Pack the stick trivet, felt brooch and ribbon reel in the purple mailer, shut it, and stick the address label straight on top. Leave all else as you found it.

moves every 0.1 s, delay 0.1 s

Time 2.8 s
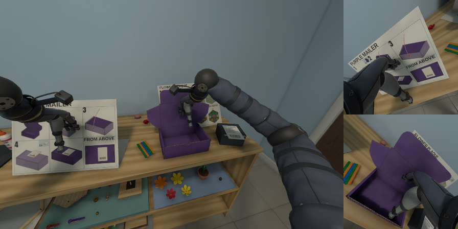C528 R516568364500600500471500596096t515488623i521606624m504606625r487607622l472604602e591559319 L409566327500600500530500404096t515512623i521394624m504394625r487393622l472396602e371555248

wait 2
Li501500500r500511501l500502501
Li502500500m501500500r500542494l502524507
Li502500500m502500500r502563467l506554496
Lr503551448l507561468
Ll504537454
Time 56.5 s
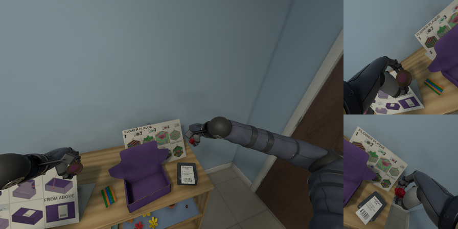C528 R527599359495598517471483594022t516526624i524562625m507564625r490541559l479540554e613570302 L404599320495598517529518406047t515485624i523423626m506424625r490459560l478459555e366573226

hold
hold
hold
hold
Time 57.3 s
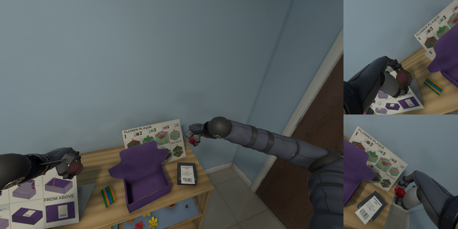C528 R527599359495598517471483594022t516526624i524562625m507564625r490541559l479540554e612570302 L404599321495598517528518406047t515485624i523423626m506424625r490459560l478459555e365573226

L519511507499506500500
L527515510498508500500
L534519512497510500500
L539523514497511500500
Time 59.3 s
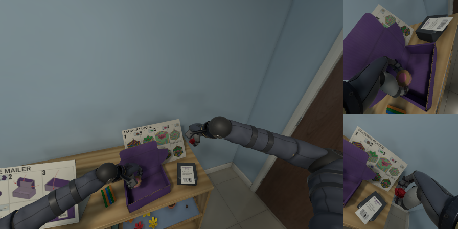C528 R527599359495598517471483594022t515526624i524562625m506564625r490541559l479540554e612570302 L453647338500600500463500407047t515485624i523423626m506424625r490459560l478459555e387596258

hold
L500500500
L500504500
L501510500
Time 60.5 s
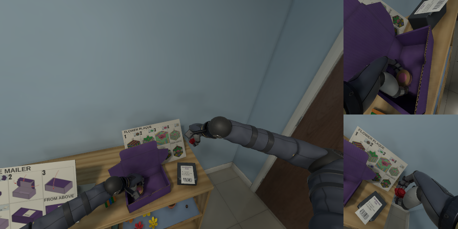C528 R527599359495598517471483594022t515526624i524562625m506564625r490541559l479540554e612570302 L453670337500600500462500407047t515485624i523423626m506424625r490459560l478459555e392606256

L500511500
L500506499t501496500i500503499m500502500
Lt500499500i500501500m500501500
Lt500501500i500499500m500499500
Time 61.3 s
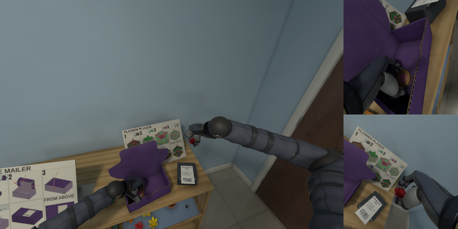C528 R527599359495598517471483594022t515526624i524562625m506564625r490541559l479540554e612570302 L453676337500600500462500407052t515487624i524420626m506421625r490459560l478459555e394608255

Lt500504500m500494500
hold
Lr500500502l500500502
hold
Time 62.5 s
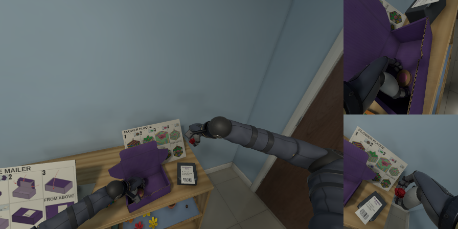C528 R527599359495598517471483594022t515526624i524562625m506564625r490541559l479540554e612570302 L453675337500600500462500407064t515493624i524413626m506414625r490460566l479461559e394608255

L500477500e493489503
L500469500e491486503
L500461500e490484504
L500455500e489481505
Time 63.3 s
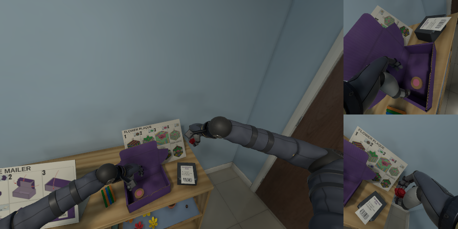C528 R527599359495598517471483594022t515526624i524562625m506564625r490541559l479540554e612570302 L453645338500600501461501408068t515495625i524411626m506412625r490460566l478461560e386595258

L500447500500505500500
L499448500500506500500
L498450499499506500500e494474506
L493459497499506500500e492476501
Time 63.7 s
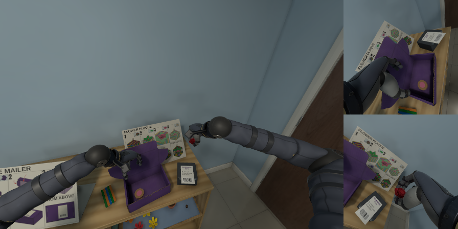C528 R527599359495598517471483594022t515526624i524562625m506564625r490541559l479540554e612570302 L453622338500600501455500411070t515495624i524411626m506411625r490460566l478461560e383585261

L486470495500505500500
L478484493500505500500
L471496490500506500500
L463509487499506499500
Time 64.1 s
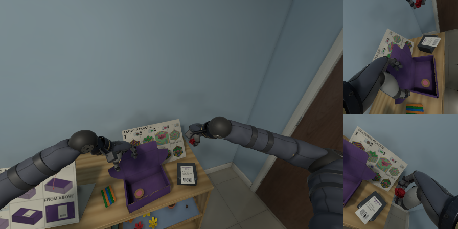C528 R527599359495598517471483594022t515526624i524562625m506564625r490541559l479540554e612570302 L447609335499600501447500415070t515495624i524411626m506411625r490460566l478461560e379577259

L458518486500505499500
L455523485500505500500
L455525485500506500500
L457527486500506500500
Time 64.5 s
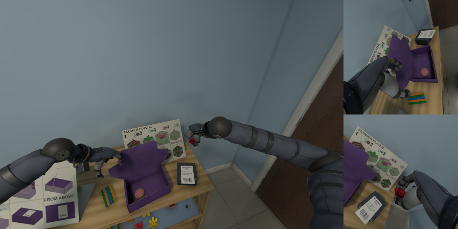C528 R527599359495598517471483594022t515526624i524562625m506564625r490541559l479540554e613570302 L430615329500600500440500420070t515495624i524411626m506411625r490460566l478461560e372579245

L461530487500505500500
L468534489500505500500
L475538491500505500500e498506487
L483543494500506500500
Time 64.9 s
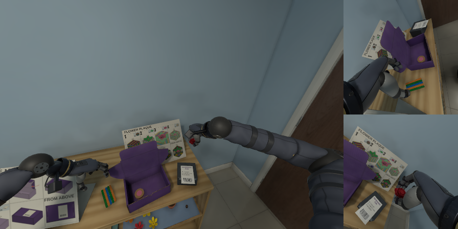C528 R527599359495598517471483594022t515526624i524562625m506564625r490541559l479540554e613570302 L413628324500600500434501425070t515495624i524411626m506411625r490460566l478461560e368581233

Rt498505499i499498499 L489546496500506501500
L495547498500505501500
L499545500500504500500
L501538500500504500500
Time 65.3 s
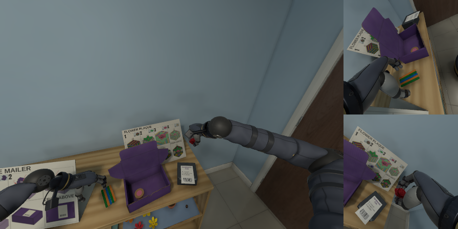C528 R527598359495598517471483594021t514526624i523562625m506564625r490541559l479540554e612570302 L408647322500600500428500431070t515495624i524411626m506411625r490460566l478461560e370587231

L501529500500503500500
L500519500500502500500
Rt501505499i500499500 L500511500
L500505500
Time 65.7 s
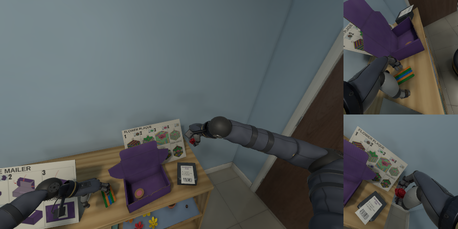C528 R527598359495598517471483594021t514526624i523561625m506564625r490541559l479540554e612570302 L408661322501600500425500434070t515495624i524411626m506411625r490460566l478461560e373593233

hold
hold
hold
L500503502
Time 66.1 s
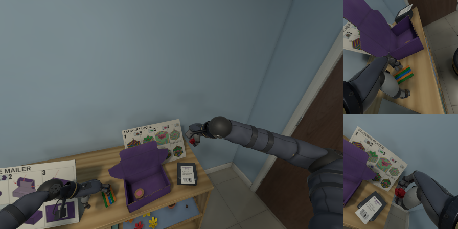C528 R527598359495598517471483594021t514526624i523562625m506564625r490541559l479540554e612570302 L408662322500600500425500434070t515495624i524411626m506411625r490460566l478461560e373594234

L501508506
L502515511
L502519515e510508517
L503520515
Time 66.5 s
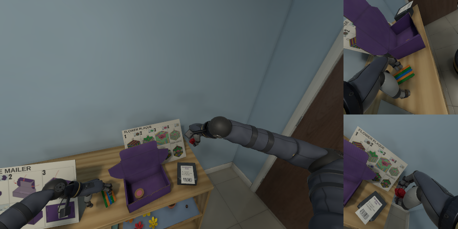C528 R527598359495598517471483594021t514526624i523562625m506564625r490541559l479540554e612570302 L408667326501600500425500434070t515495624i524411626m506411625r490460566l478461560e375596237

L504519514
L504518511
L504514510
L503510507
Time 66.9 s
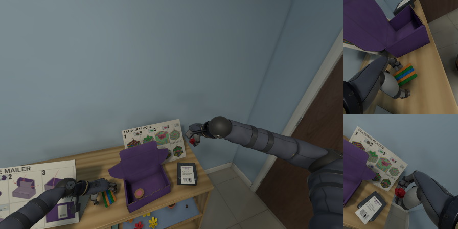C528 R527598359495598517471483594021t514526624i523562625m506564625r490541559l479540554e612570302 L410675331501600500425500434070t515495624i524411626m506411625r490460566l478461560e380600243

L502507505
hold
L500502500
Lm500498501
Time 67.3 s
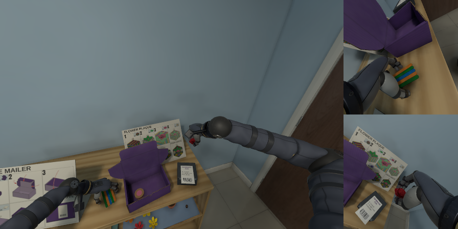C528 R527598359495598517471483594021t514526624i523562625m506564625r490541559l479540554e612570302 L411677333500600500425500434070t515496624i524411626m506412625r490460566l478461560e383602246

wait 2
L500501500m500497501
Lt500496500i500503500m500503501
L500500500t500488500i500511500m500511500
Lt500488500
L499501499t500500499i500501500m500501500
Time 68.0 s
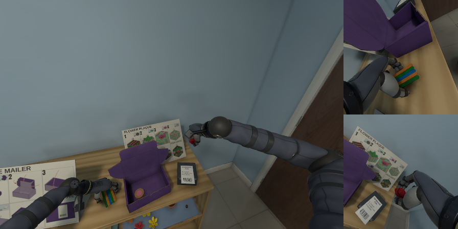C528 R527598359495598517471483594021t514526624i523562625m506564625r490541559l479540554e612570302 L411677333501600500425501434057t515489625i524417626m506418626r490460566l478461560e383602246

Lt500497500i500500499m500501500r500500499l501500499
Lr500500498l501499498
Li500502500r500500497l501500497
Lt500496500m500503500l500500498
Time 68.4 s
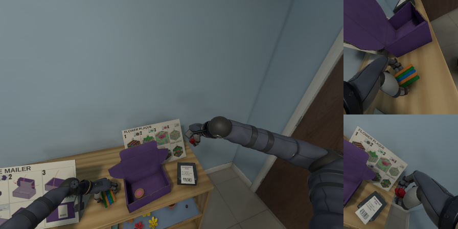C528 R527598359495598517471483594021t514526624i523562625m506564625r490541559l479540554e612570302 L411677333500600500425500434053t515487624i524419625m506420625r490460564l479461558e383602246

Lr500499498l500500498
Li500501500l500499499
Li500502500
hold
L499499499
L498496497
L497491494
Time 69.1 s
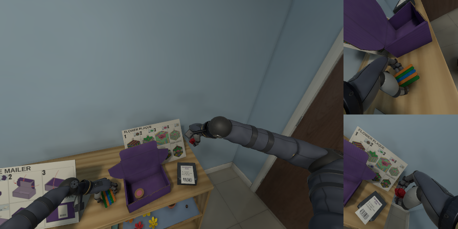C528 R527598359495598517471483594021t514526624i523562625m506564625r490541559l479540554e612570302 L411677333500600500425500434052t515487625i524420626m506420626r490459562l479460556e382602246

L496486491
L495478487
L493471484
L492465482
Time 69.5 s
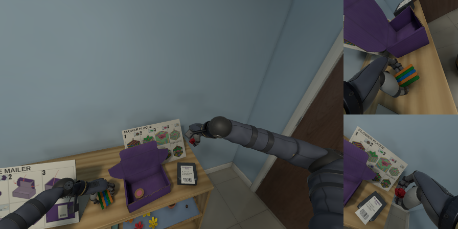C528 R527598359495598517471483594021t514526624i523562625m506564625r490541559l479540554e612570302 L409671329500600500425500434052t515487625i524420626m506420626r490459562l479460556e378599241

L491460480
L491456479e482473477
L491453479
L491451479
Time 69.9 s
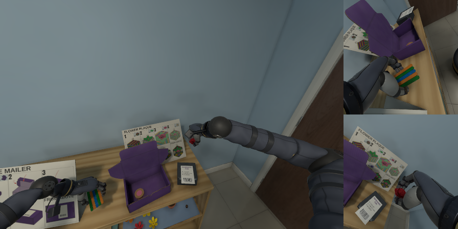C528 R527599359495598517471483594021t514526624i523562625m506564625r490541559l479540554e613570302 L405654320500600500425500434052t515487625i524420626m506420626r490459562l479460556e371589231

L491450479
L491450479
L491450479
L491451479
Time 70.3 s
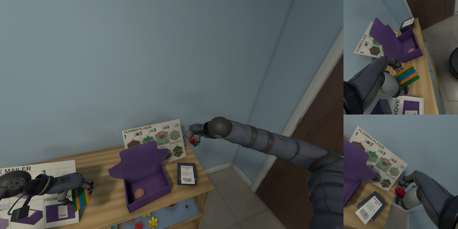C528 R527599359495598517471483594021t514526624i523562625m506564625r490541559l479540554e612570302 L401633311500600501425500434052t515487625i524420626m506420626r490459562l479460556e365578220

L492452481
L498460486
L505470492499498500500
L513483500499497500500
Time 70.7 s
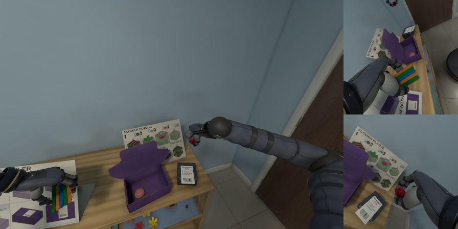C528 R527599359495598517471483594021t514526624i523562625m506564625r490541559l479540554e613570302 L399613303500600501425500434052t515487625i524420626m506420626r490459562l479460556e363570213

L521494508500496500500
L530508517500494500500e502506522
L537518523500493500500
L541522526500493500500
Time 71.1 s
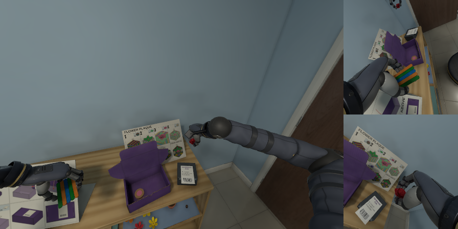C528 R527599359495598517471483594021t514526624i523562625m506564625r490541559l479540554e613570302 L407610306500600500429500429052t515487625i524420626m506420626r490459562l479460556e364571217

L542524526500493500500
L542524526500493500500
L542524526501493500500
L542524527501492500500
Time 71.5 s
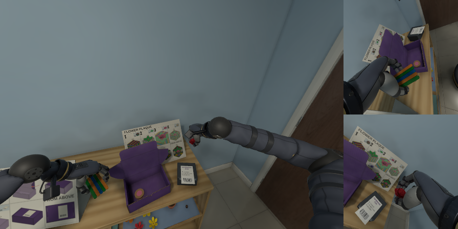C528 R527599359495598517471483594021t514526624i523562625m506564625r490541559l479540554e612570302 L425620317500600499437499422052t515487625i524420626m506420626r490459562l479460556e368579233

L542525527501492500500e521519538
L542525527501493500500
Rt501505500i500499500m500496498 L542525527501493500500
L542525526500493500500
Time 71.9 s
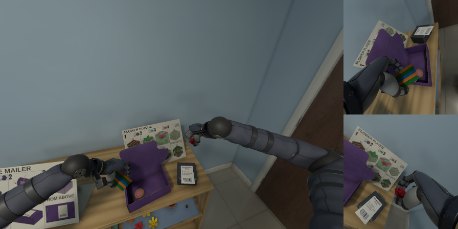C528 R527599359495598517471483594021t514526624i523562625m506564625r490541559l479540554e612570302 L443630329500600500446500416052t515487625i524420626m506420626r490459562l479460556e377587250

L541524526500492500500
L539523525501493500500
Rt500504499m500497499 L536522523501494501500
L530519519501494501500
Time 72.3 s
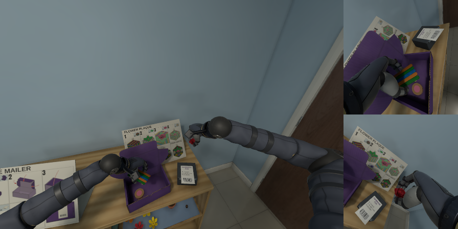C528 R527599359495598517471483594021t515526625i524562625m506563625r490541559l479540554e612570302 L461640341501600499456500410052t515487625i524420626m506420626r490459562l479460556e392596264

Rt499504499r500500501 L523515515501495500500
Rl500500501 L515510509500497500500
L509506505
hold
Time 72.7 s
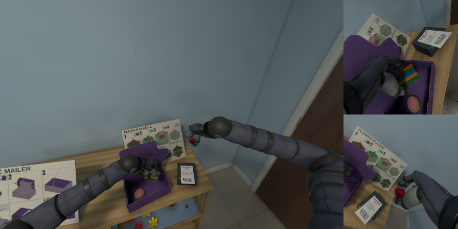C528 R527599359495598517471483594021t515526625i524562625m506563625r490541560l478540554e612570302 L472647347500600500462500408052t515487625i524420626m506420626r490459562l479460556e403600270

L501501501
L499500500501499500500
hold
L499499500500500500500
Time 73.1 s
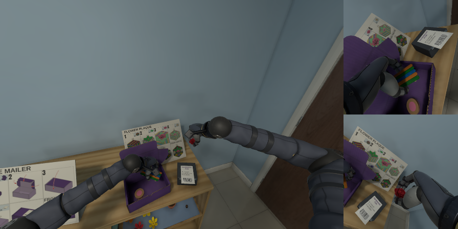C528 R527599359495598517471483594021t515526625i524562625m506563625r490541560l478540555e612570302 L473648348500600500462500407052t515487625i524420626m506420626r490459562l479460556e404601271

L500499500
hold
L500501500
L500505500e500499501
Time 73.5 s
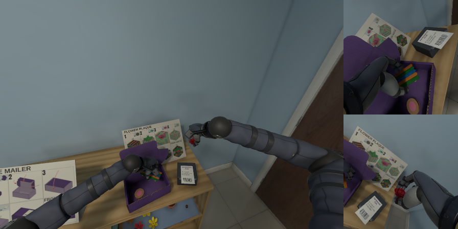C528 R527599359495598517471483594021t515526625i524562625m506563625r490541560l478540555e612570302 L473647348500600500462500407052t515487625i524420626m506420626r490459562l479460556e404601271

L500510500
L499519500
L499529500
L500535500
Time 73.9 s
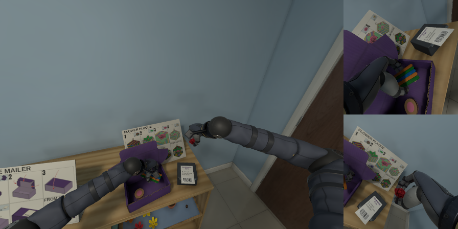C528 R527599359495598517471483594021t515526625i524562625m506563625r490541560l478540555e612570302 L472654348500600500462500407052t515487625i524420626m506420626r490459562l479460556e404602270

L500536499
L500534499
Rt499504499i501500500m500498500 L500531500
L500524500
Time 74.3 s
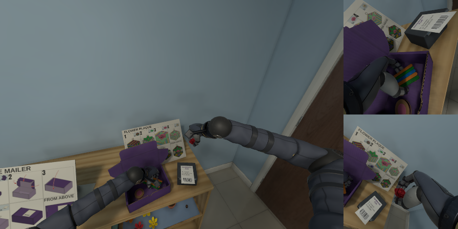C528 R527598359495598517471483594021t515526625i524562625m506563625r490541560l478540555e612570302 L472669348500600500462500407052t515487625i524420626m506420626r490459562l479460556e408608268

L500517499
L500510500e502501500
L500506500t501497500i500501500
L500502500t500499500m500501500
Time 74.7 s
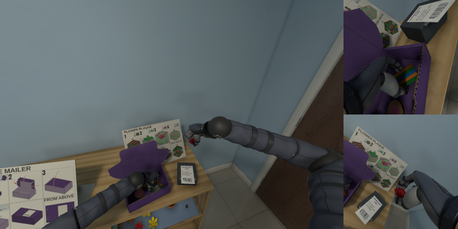C528 R527599359495598517471483594022t515526624i525562625m506564626r490541560l478540555e612570302 L472676348500600500462500407052t515487625i524420626m506420626r490459562l479460556e410611267

Lt500501500i500499500m500499500
Lt500502500i500498500m500498500
Lt500503500i500496500m500496500
Lt500505500i500495500m500495500
Lt500505500i500495500m500494500r500500502l500500502
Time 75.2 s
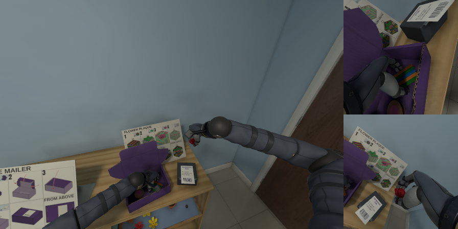C528 R527599359495598517471483594022t515526624i525562625m506564626r490541560l478540555e612570302 L472676348500600500462500407056t515488625i524418626m506418626r490459562l479460556e411611267

hold
Lr500501503l500501502
Lr500500502
Lr500500502l500500501
Lr500500501l500500501
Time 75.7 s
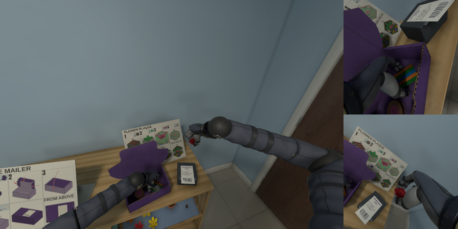C528 R527599359495598517471483594022t515526624i525562625m506564626r490541560l478540555e612570302 L472676348500600500462500407066t515493625i524413626m506412626r490459565l478461559e411611267

hold
Rt501504499i499499500
hold
hold
L500496500
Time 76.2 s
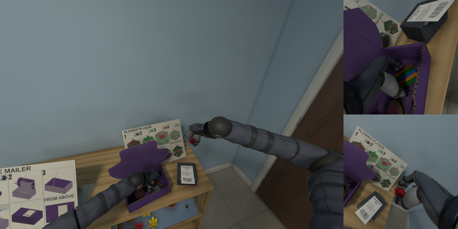C528 R527599359495598517471483594022t515526624i524562626m506564626r490541560l478540555e612570302 L472676348500600500462500407066t515493625i524413626m506412626r490459566l478461559e411611267

L500491500
L500483500
R499500500 L500475500
R497502499 L499465500
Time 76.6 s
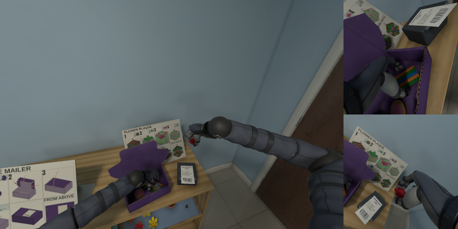C528 R527599359495598517471483594022t515526624i524562626m506564626r490541560l478540555e612570302 L472671348500600500462500407066t515493625i524413626m506412626r490459566l478461559e409610267

R493506498 L499459499
R485512497499500500500 L494456497500499500500e485482504
R478518495498501499500 L489457494500497500500e482482501
R470525494497501499500 L480462490501496500500e477485494
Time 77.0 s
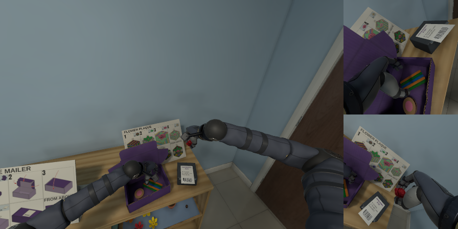C528 R522602358495599516471484594022t515527624i524562626m506564626r490541560l478540555e610572304 L471653347500600501464501407066t515493625i524413626m506412626r490459566l478461559e404604269

R464530493497501499500 L473467486501495500500
R460533491497501499500 L465471481501493500500
R458534491497501499500 L460474478502491500500
R458535491497501499500 L457476476502491499500
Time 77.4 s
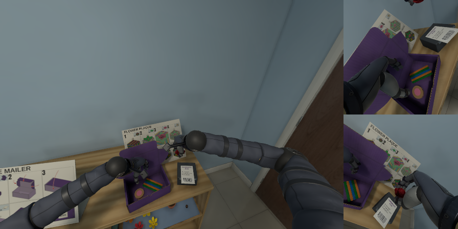C528 R507615354497599511472489595022t515527624i524562626m506564626r490541560l478540555e597580312 L458639341500600503472503404066t515493625i524413626m506412626r490459566l478461559e393598263

R458535491496501499500e459520513 L456477476502491499500
R458535491496502499500e459519510 L456478476502491500500
R459534491497502499500t499504499e458519507 L456478476501490500500
R460534491497501500500m500497498e460519503 L456478476501490500500
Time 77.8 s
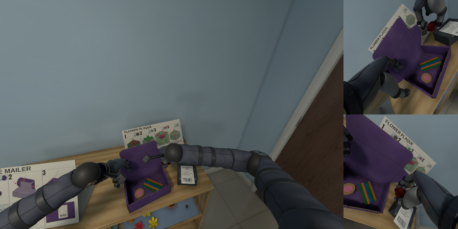C528 R489631350499600505474495597022t515527624i524562626m506564626r490541560l478540555e579590318 L439629330500600507486507401066t515493625i524413626m506412626r490459566l478461559e379593249

R463531492497501500500t499505499 L456477476502491500500
R469526493t499506499i500497499m500495498r500500499l501500499 L456477476502491500500
R475521494499500500500 L456477476502491500500
R483514496499500500500t500505499i500498499m500496499 L456477476502490500500
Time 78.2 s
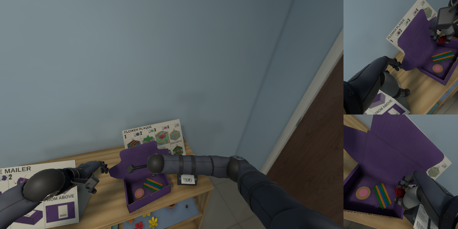C528 R474644347500600501475499597021t515527624i524562625m506563625r490541560l479540554e563597318 L420619320499599510500510401066t515493625i524413626m506412626r490459566l478461559e369585232

R490508498499501500500 L456477476502490500500
L457477476502491500500
R500501500500500500500r500500501l500500501 L457477476502491500500
L458478478502491500500
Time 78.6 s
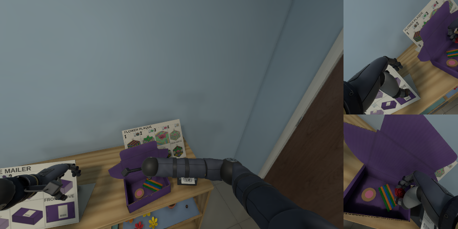C528 R470647346500600500476500597021t515527624i524561625m506563625r490541560l479540554e557600318 L401609310497599514515514402066t515493625i524413626m506412626r490459566l478461559e364573212

L461480479502491500500
L468483482502493500500
L475486486501495500500
L483491491501496500500
